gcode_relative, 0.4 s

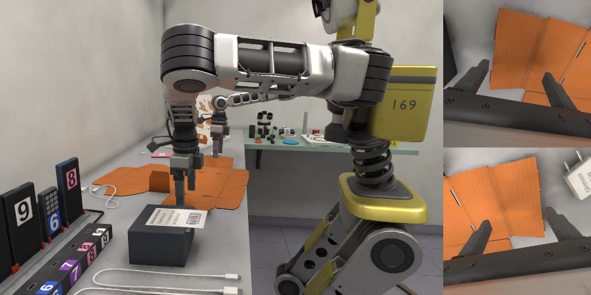R 470 -334 56, 0 5 -100, 10 -99 -5, 90. L 423 118 54, 0 -5 -100, 10 -99 5, 90. Base. Camera 140 786 354, 26 -94 -23, -96 -28 2

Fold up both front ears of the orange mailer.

T1 G91 G1 X-84.2 Y5.0 Z2.9
T2 G91 G1 X-82.2 Y-23.0 Z3.4
